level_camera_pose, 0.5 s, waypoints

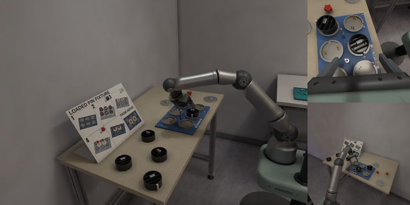R 147 575 1124, 41 81 43, 79 -9 -60, 106. Base. Camera 699, -3 43 90, 100 8 0
R537644531541581543579491440106 B500500500

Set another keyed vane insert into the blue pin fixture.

R509645503499593537600500503106
